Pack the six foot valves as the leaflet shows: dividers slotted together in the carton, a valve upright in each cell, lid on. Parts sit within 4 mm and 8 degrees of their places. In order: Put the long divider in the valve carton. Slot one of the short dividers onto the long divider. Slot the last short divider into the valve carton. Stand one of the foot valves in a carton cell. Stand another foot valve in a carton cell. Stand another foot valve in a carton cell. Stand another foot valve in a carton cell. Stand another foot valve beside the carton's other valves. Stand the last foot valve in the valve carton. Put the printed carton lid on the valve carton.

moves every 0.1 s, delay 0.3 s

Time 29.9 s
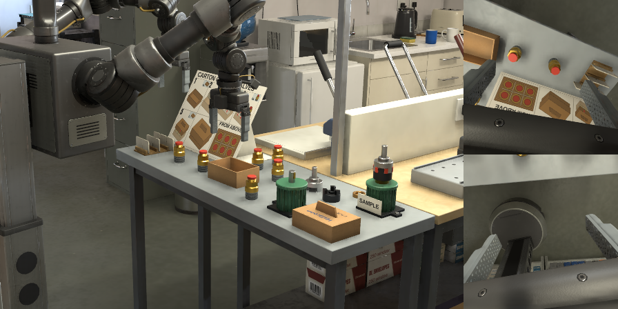C516 R498632739500600500571500430110e503531685 L452616829500600500429500570110e392541838

hold
B505500496
B516500487
B532499474
R504502502 B545499464
B553498458
L505503501 B555498456
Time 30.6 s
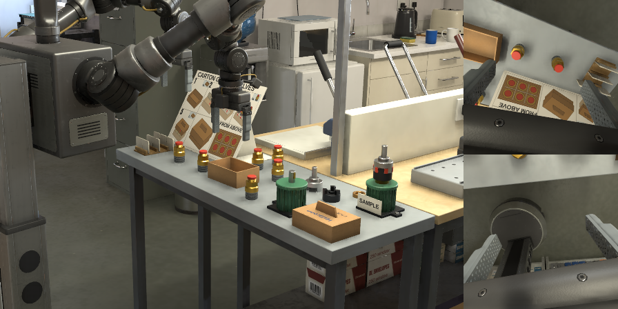C516 R500631738501600500569500428110e504531685 L457616829501600500431500572110e395541840

B552498458
R498499497 B544499466
L496497498 B531499475
B514500488
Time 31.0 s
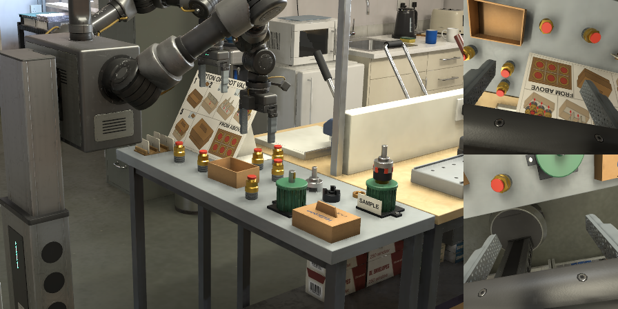C516 R520632737500600500560500420110e515531682 L489617833500600500440500580110e425541850

R496498500 L495498500
R495497500
hold
hold
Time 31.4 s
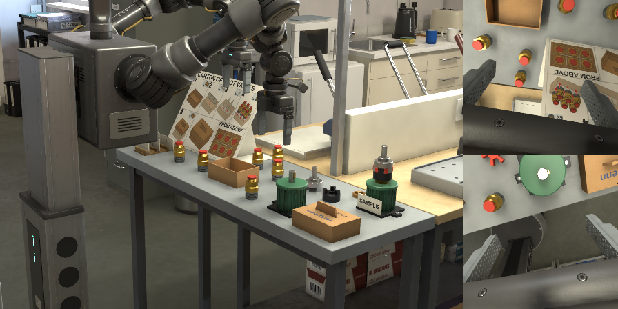C516 R529632735499600500555500416110e521531680 L504617833499600500445500584110e445541854

hold
hold
hold
hold
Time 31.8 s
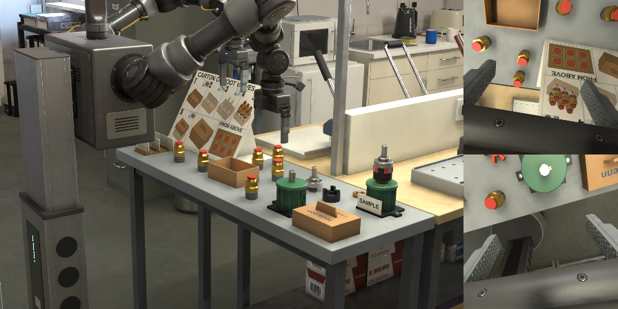C516 R527632735500600500555500416110e521531681 L502616833500600500445500584110e445541854

hold
hold
L495504506500504500460e494497506
L488508512500508500460e487493512
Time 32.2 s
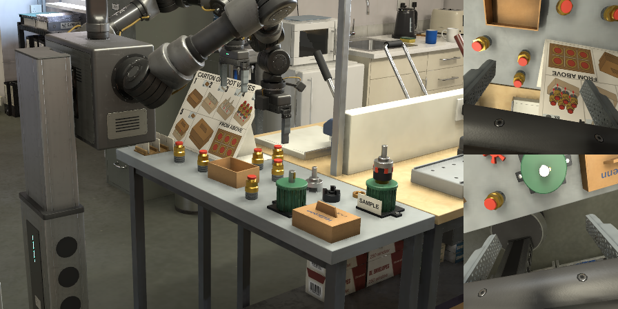C516 R527632735500600500555500416110e521531681 L502616832500600500445500584110e445541854

L478512521500513500460e479489518
L472515526500517500460e475493524
L469518529500519500460e473500529
L469519530500519500460e474505530
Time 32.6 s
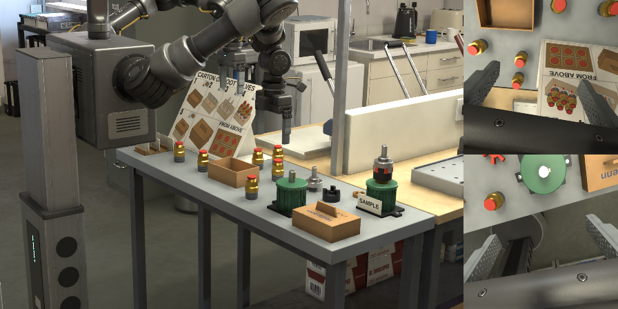C516 R528632735500600500555500416110e521531681 L499619836500600500452500588093e442540857

L470519530500519500465e473506529
L470518529499519500500e474508528
L469518529500519501500e473512528
L469518530500519500500e473512526
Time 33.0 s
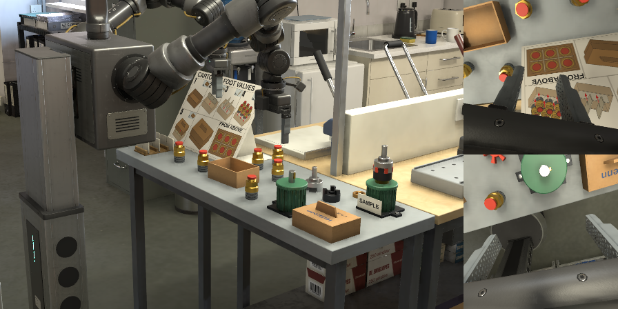C516 R528632735500600500555500416110e521531681 L486626848500600500477500597035e432539868

L469519530500519500500
L469518530500519500500
L469519529500519501500
L470519529500520500500
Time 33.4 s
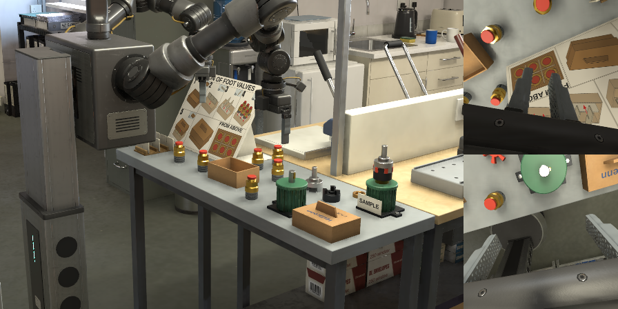C516 R528632735500600500555500416110e521531681 L474634860500600500505500600022e421543880

L470519529500520500500
L469518529501519500500e469518518
L469518530501519500500
L470518530500519500500
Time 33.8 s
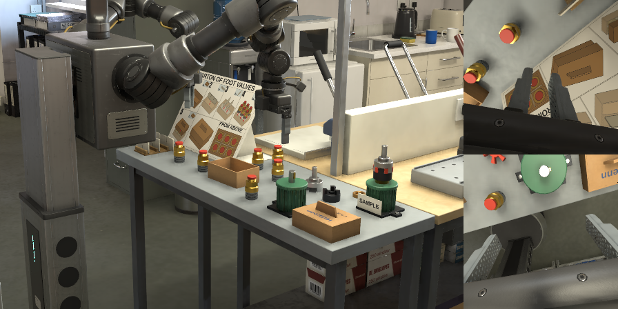C516 R528632735500600500555500416110e521531681 L461642873500600499533500594022e408548889

L469519530500520500500
L469520529501519500500
L470522528501519501500e471520510
L472523527500518501500e472526510
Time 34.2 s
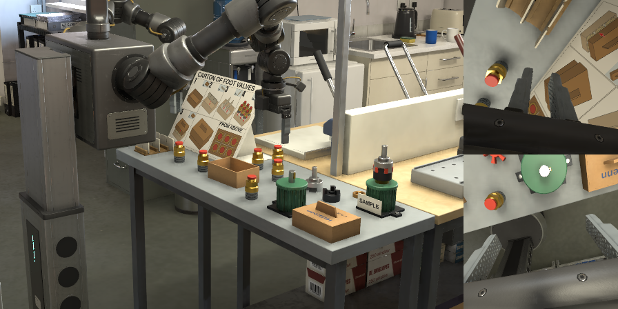C516 R528632735500600500555500416110e521531681 L449650885500600499558500582022e395555896

L479523521500514500500e480523507
L487521513500508500500e489515504
L494513506501504500500e496508502
hold
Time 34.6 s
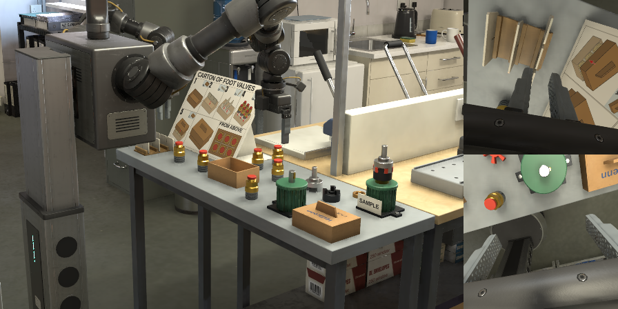C516 R528632735500600500555500416110e521531681 L437659897500600499577501564022e383564900

hold
hold
hold
L498500509500502500500
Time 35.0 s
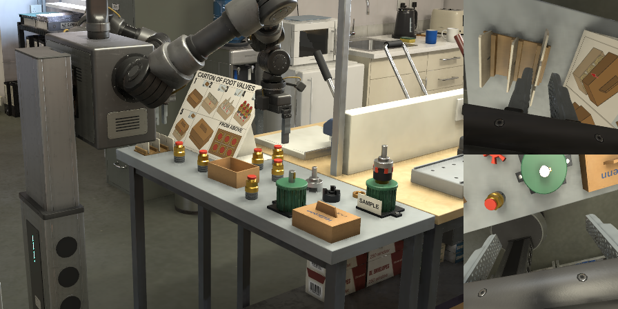C516 R528632735500600500555500416110e521531681 L434664900500600500580500559022e380568902

L496499518500506500500
L494499530500510500500e493507501
L492500540500513500500e491510502
L490501546500514500500e496506501
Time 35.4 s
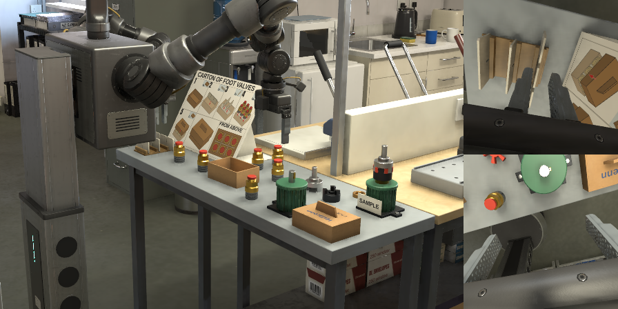C516 R528632735500600500555500416110e521531681 L434664902500600500582500558022e379568902

L489500548500515500500e502500500
L490499548500516500500e506502500
L491499548501516500500e510507501
L491500547501516500500
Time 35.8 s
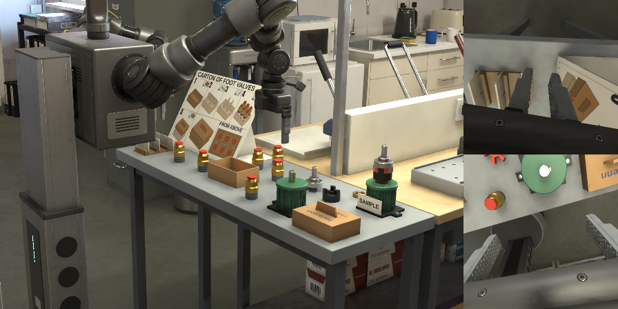C516 R527632735500600500555500416110e521531681 L431664919500600500591500542022e377571902

L490500545501515500500
L492500536501512500500e517509500
L495500525501508500500
L498500512
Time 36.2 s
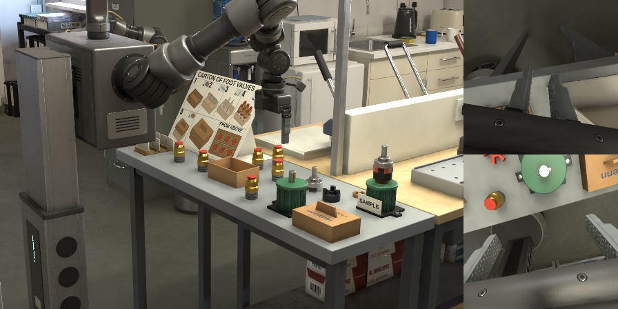C516 R528632735500600500555500416110e521531681 L427663938500600499598500520022e381573902

hold
L500499500
L500500500
hold
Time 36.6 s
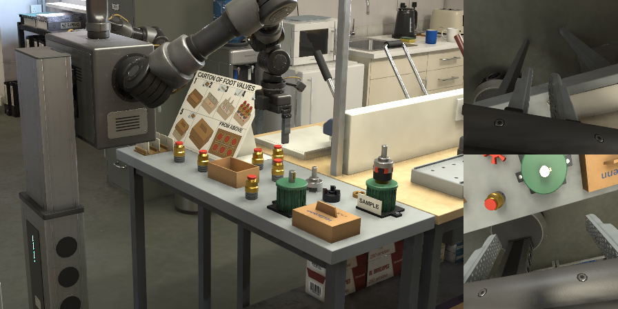C516 R528632735500600500555500416110e521531681 L425663947500600500599500510022e387575902

L500500501500497500500
L500500501500490500500
L500500501500480500500
L500500501500471500500
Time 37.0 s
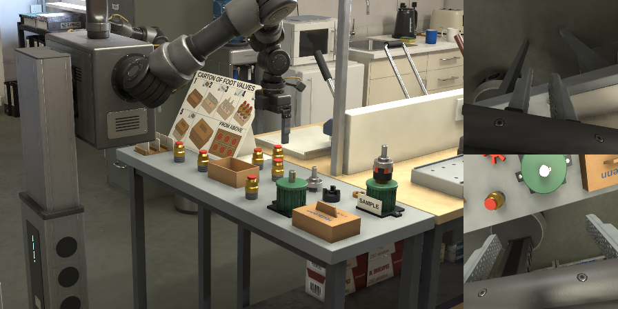C516 R528632735500600500555500416110e521531681 L425663947500600500599500511022e387575902

L499500502500466500500
L499500502500465500500
L500500503500464500500
L500500502500463500500
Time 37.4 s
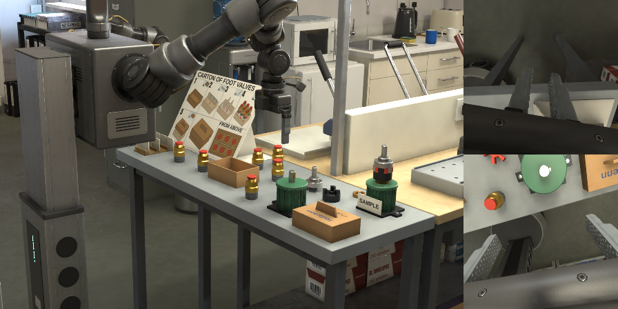C516 R528632735500600500555500416110e521531681 L425663948500600500591500541022e388577902

L500500502500464500500
L499500502500464500500
L500500503500464500500e505499499
L500500503500464500500
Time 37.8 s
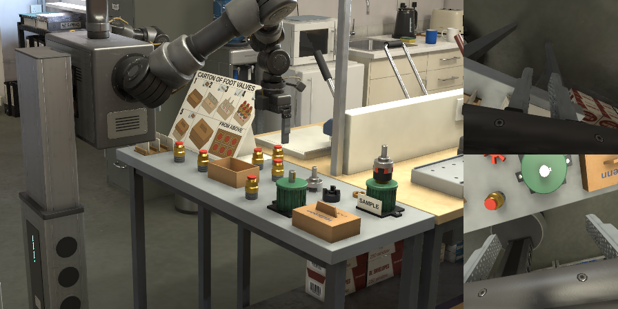C516 R528632735500600500555500416110e521531681 L425663949500600500564500577022e389579902

L500499502500464500500
L499499502500463500500e503500499
L499500502500464500500
L500500502500464500500e504499499
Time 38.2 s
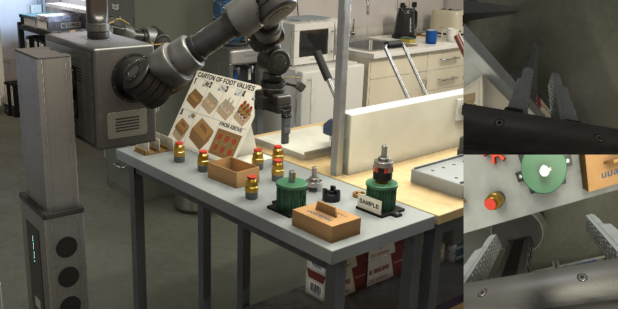C516 R528632735500600500555500416110e521531681 L425663950500600500510500600022e390580902

L500500502500464500500
L500499503500464500500
L500500503500463500500e505501500
L500500502500464500500
